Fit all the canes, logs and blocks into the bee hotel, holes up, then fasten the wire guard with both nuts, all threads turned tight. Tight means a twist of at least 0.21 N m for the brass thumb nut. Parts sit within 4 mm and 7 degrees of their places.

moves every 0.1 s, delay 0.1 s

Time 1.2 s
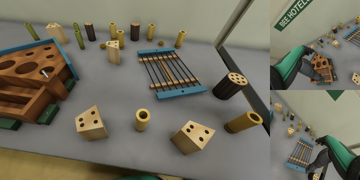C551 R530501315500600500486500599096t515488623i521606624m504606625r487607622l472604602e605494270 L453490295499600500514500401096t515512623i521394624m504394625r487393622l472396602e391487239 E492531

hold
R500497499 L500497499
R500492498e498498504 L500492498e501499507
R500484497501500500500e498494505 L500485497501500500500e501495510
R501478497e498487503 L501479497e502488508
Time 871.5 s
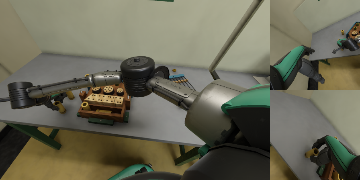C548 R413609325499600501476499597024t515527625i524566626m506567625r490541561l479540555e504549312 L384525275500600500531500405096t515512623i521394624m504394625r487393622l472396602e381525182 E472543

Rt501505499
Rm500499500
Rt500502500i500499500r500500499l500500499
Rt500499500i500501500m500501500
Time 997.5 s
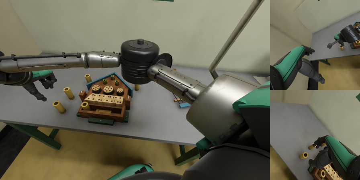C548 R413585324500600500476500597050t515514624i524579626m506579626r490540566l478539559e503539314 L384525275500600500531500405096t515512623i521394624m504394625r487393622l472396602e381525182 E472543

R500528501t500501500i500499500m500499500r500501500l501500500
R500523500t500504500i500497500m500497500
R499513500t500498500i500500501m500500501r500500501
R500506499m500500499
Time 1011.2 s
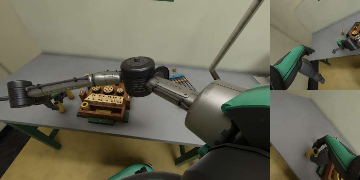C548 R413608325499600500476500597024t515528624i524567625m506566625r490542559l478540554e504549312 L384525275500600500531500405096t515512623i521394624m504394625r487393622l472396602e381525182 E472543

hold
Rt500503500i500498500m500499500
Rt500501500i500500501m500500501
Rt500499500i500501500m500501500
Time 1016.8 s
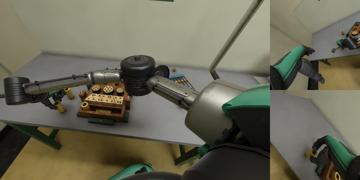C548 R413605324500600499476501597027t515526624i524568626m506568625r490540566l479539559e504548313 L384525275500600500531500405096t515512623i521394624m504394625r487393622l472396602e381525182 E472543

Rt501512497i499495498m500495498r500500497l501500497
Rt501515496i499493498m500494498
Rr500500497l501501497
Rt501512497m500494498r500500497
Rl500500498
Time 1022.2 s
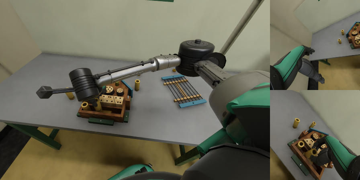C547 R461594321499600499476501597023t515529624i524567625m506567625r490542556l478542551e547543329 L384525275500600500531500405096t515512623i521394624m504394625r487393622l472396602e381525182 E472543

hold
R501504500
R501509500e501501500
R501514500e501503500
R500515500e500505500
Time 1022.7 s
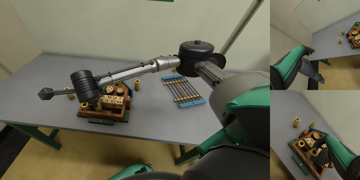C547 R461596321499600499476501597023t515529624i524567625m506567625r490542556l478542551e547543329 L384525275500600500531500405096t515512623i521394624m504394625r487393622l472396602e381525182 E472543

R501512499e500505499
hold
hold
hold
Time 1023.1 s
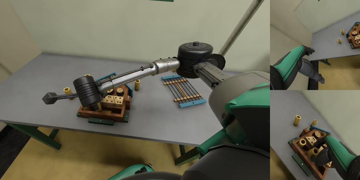C547 R461600321499600499476500597022t515529624i524567625m506566624r490542556l478542551e547544329 L384525275500600500531500405096t515512623i521394624m504394625r487393622l472396602e381525182 E472543

hold
R500496500
R500490500
R500481500
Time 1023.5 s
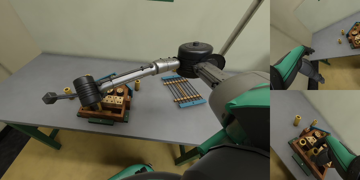C547 R461599321499600499476501597022t515529624i524567625m506566624r490542556l478542551e547544329 L384525275500600500531500405096t515512623i521394624m504394625r487393622l472396602e381525182 E472543

R500477500
R500481500
R500488500
R500494500
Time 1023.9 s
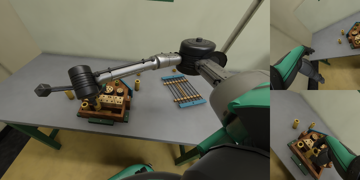C547 R461591321499600499476500597022t515529624i524567625m506566624r490542556l478542551e547542330 L384525275500600500531500405096t515512623i521394624m504394625r487393622l472396602e381525182 E472543

R500497500
R500498500
hold
hold
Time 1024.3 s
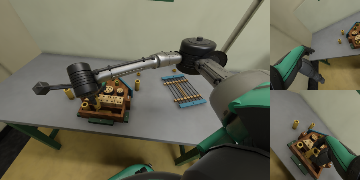C548 R461590321499600499476501597022t515529624i524567625m506566624r490542556l478542551e547541330 L384525275500600500531500405096t515512623i521394624m504394625r487393622l472396602e381525182 E472543

hold
R500492500
R498482500e499490502
R486470500e487484502
R471465501
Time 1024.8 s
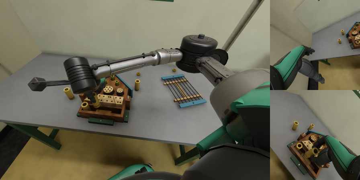C548 R461585321499600499476500597022t515529624i524567625m506566624r490542556l478542551e547539330 L384525275500600500531500405096t515512623i521394624m504394625r487393622l472396602e381525182 E472543

R452472503500500500500
R439486504m499496500r500501499
R433496504500500501500e442495485
R432501505e444496480
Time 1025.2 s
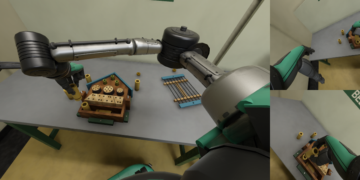C548 R441576322500600499476501597022t515529624i524567625m506566625r490543556l478542551e530534328 L384525275500600500531500405096t515512623i521394624m504394625r487393622l472396602e381525182 E472543

R434510505e445500475
R441522504e451507472
R462541502t502511497m500497498e469518479
R484555502t501510498e488525489
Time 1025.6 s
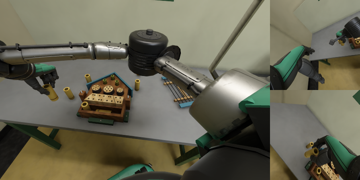C548 R415581324499600499476501597022t515529624i524567625m505566625r490543556l478542551e508534318 L384525275500600500531500405096t515512623i521394624m504394625r487393622l472396602e381525183 E472543

R498557501i499494499e499526496
R501547501t501511497
R501531500
R500518500e501514497
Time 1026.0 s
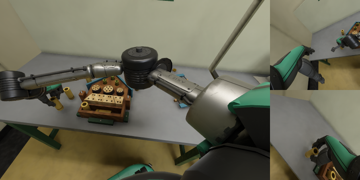C548 R413602324499600499476500597022t515529624i524568625m505566624r490543556l478542551e504543314 L384525275500600500531500405096t515512623i521394624m504394625r487393622l472396602e381525182 E472543

R500508500t501509497e502511498
R500504500e502509498
hold
R501501500t501511497i499492498
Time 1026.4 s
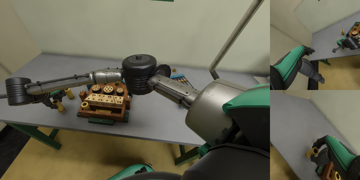C548 R413606324498600499476500597023t515529624i524568625m505566624r490543556l478542551e505548314 L384525275500600500531500405096t515512623i521394624m504394625r487393622l472396602e381525182 E472543

Rm501496499
Rt501512497m501495499
R500499500i499492498
hold
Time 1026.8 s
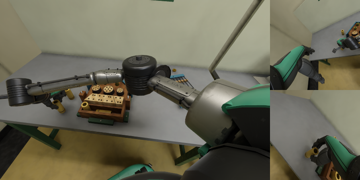C548 R413606324498600499476500597022t515529624i524568625m506566625r490543556l478542551e505548313 L384525275500600500531500405096t515512623i521394624m504394625r487393622l472396602e381525182 E472543

hold
hold
R500502499502500500500t501510498m500496499
R500505499503500500500i499493498
R500506499
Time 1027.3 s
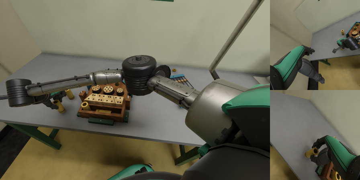C548 R413606324498600501476499597022t515529624i524567625m506566625r490543556l478542551e505548313 L384525275500600500531500405096t515512623i521394624m504394625r487393622l472396602e381525182 E472543

R500505500501500500500t501509498i499494499m500497499
R500503500t501508498i499495499m500498499
R500502500
Rt501507498
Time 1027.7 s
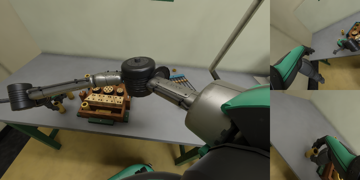C548 R413608324498600502476497597023t515529624i524567625m506566625r490543556l478542551e504549313 L384525275500600500531500405096t515512623i521394624m504394625r487393622l472396602e381525182 E472543

Rt501506499i499495499
Rm500498500r500500501
Rt502507499
Rt501506499i499496499r500501500
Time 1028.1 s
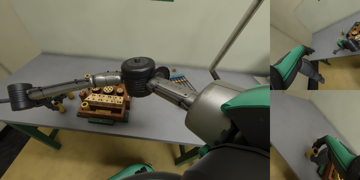C548 R413608324498600502476497597023t515528624i524567625m506566625r490543556l478542551e504550313 L384525275500600500531500405096t515512623i521394624m504394625r487393622l472396602e381525182 E472543

Rt500502500i500499500m500499500r500500499
Rt500499500i500501500m500500499
Rt500499500i500501500m500501500
Rt500498500i500502500m500502500
Rt500497500i500502500m500503500
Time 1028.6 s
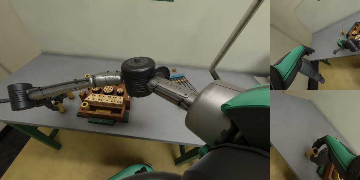C548 R413608324498600502476497597026t515527625i525569626m506567625r490543556l478542551e504550313 L384525275500600500531500405096t515512623i521394624m504394625r487393622l472396602e381525182 E472543

Rt500494500i500505500m500506500r500499501l500499501
Rt500489500i500510500m500511500r500497503
Rt500489500i499509500m500510500r500498506l501498505
Rl501499503
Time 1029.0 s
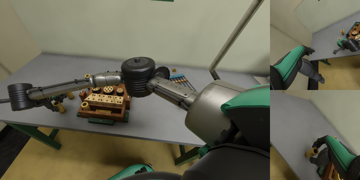C548 R413608324498600502476497597038t515521625i525574626m506574625r490541557l478541552e504550313 L384525275500600500531500405096t515512623i521394624m504394625r487393622l472396602e381525182 E472543

Rr500500503l501498504
Rr500500502l500499504
Rr500500502
Rr500500502
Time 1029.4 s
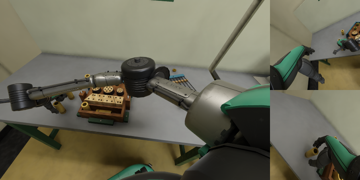C548 R413608324498600502476497597051t515513625i524580626m506580625r490540562l479539557e504550313 L384525275500600500531500405096t515512623i521394624m504394625r487393622l472396602e381525182 E472543

Rr500500502l501500502
Rr500500502
Rr500500502
R500498500
R500492500
R501483499
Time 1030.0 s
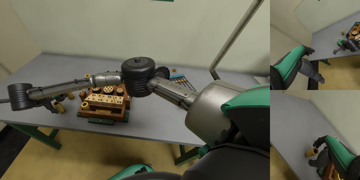C548 R413608324498600502476497597052t515513625i524580626m506580625r490540566l479539560e504549313 L384525275500600500531500405096t515512623i521394624m504394625r487393622l472396602e381525182 E472543

R501470499
R501459499500500499500
R500456500499500498500
R500461499498500498500e497480502
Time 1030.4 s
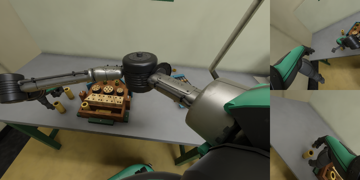C548 R413597324498600503476497597052t515513625i524580626m506580625r490540566l479539560e505545314 L384525275500600500531500405096t515512623i521394624m504394625r487393622l472396602e381525182 E472543

R500472499
R500482500
R500492500
hold
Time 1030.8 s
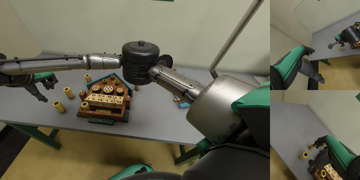C548 R413585324500600501476499597052t515513625i524580626m506580625r490540566l479539560e504539315 L384525275500600500531500405096t515512623i521394624m504394625r487393622l472396602e381525182 E472543

hold
hold
R499507501499500500500t500501500i500499500
R498515501t501506500i500497500m500498500r500500499l500501499
R498524502t500503500r500500501
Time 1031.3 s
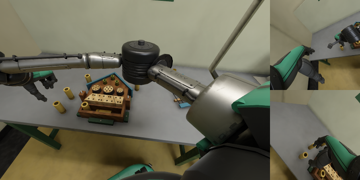C548 R413585324500600500476500597052t515513625i524580626m506580625r490540566l479539560e504539315 L384525275500600500531500405096t515512623i521394624m504394625r487393622l472396602e381525182 E472543

R499528502t500502500r500500501
R500523501t500506499i500496499m500496499r500500499l500500499
R500514500t500501500i500499500m500499500r500500499l500500501
R500506500t500505499i500497500m500498500l500499500
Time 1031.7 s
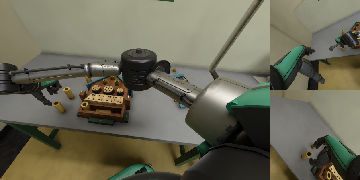C548 R413595324500600500476500597044t515518625i524576625m506577625r490540566l479539559e504544313 L384525275500600500531500405096t515512623i521394624m504394625r487393622l472396602e381525182 E472543

R500503500t500498500i500501500m500500501r500500501l500500501
R500501500
hold
R501500500
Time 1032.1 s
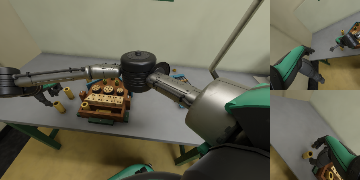C548 R412597324500600500476500597042t515519624i524576625m506576625r490540566l478539560e503545313 L384525275500600500531500405096t515512623i521394624m504394625r487393622l472396602e381525182 E472543

hold
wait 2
R500505500t500502500m500498499
R500511500t500506499i500497500m500496499r500500498l501500498
R501516500t500503500i500496500m500496500r500500499l501500500e500504499
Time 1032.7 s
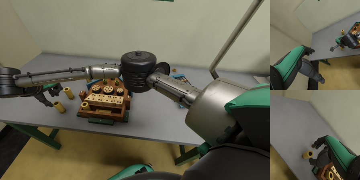C548 R413598325500600500476500597043t515518624i524576625m506576625r490540566l478539560e504545313 L384525275500600500531500405096t515512623i521394624m504394625r487393622l472396602e381525182 E472543

R501516500t500503500i500498500m500498500l500500499
R500513500t500500501i500499500r500500501l500500501
R500509499t500501500m500499500
Rt500506499i500496500m500496500r500500499l500500499
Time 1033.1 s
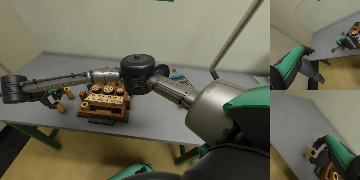C548 R413604325500600500476500597035t515522624i524573625m506572625r490540565l479539559e503548313 L384525275500600500531500405096t515512623i521394624m504394625r487393622l472396602e381525182 E472543

Rt500501500i500501500m500500501r500500501l500499500
Rt500505500i500498500m500498500r500500499l500500499
Rt500499500m500498500r500500501l500500501
Rt500503500i500496500m500495500
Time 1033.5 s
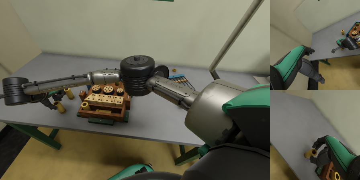C548 R413605324500600500476500597030t515526624i524571625m506570625r490540566l479539559e503548312 L384525275500600500531500405096t515512623i521394624m504394625r487393622l472396602e381525182 E472543

R500500500i500496500
Ri500496500
Ri500500499m500499499
Rt500506498i500499499m500497498r500500498l501500498
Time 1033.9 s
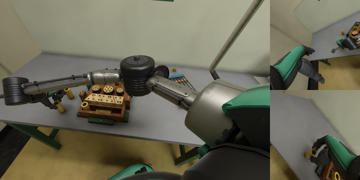C548 R413605324500600500476500597025t515527624i524567625m506567626r490540566l478539560e503548312 L384525275500600500531500405096t515512623i521394624m504394625r487393622l472396602e381525182 E472543

Rt501509497i500498499m500496498r500500497
Ri499497500l501500497
Rt500508499i499496500m500495499r500500497l501500497
Rt500508499r500500497
